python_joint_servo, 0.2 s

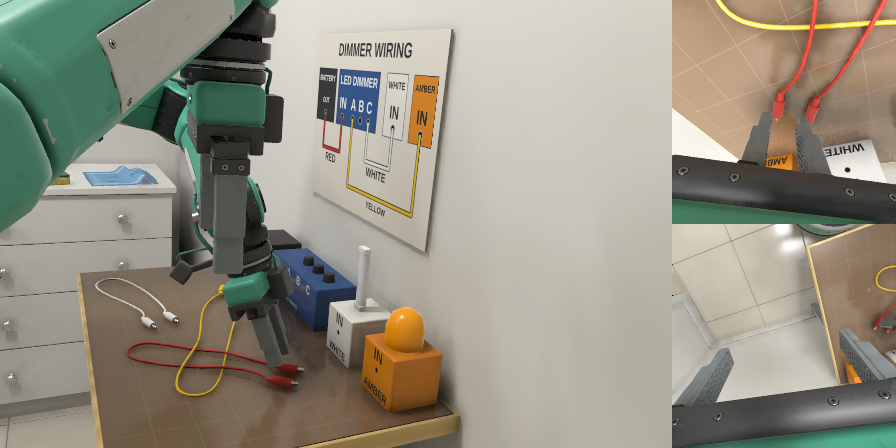R joints 60 63 -41 125 -89 115 -124, 450 -337 288, 0 0 -100, 0 100 0, 110. L joints 76 11 -101 95 -124 68 -114, 562 -85 45, 31 -16 -94, 45 89 0, 26. Torso joints 665. Base. Camera 396 -806 424, 30 92 -25, 95 -29 8
right.servo_j([1.046, 1.107, -0.711, 2.182, -1.546, 2.010, -2.161])
right.gripper.move(0.110)
left.servo_j([1.334, 0.196, -1.766, 1.661, -2.167, 1.190, -1.996])
left.gripper.move(0.026)
torso.move(0.665)
base.move(0.000, 0.000, 0.000)

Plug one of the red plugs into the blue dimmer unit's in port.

right.servo_j([1.046, 1.107, -0.711, 2.182, -1.545, 2.010, -2.160])
left.servo_j([1.326, 0.179, -1.771, 1.639, -2.163, 1.175, -2.020])
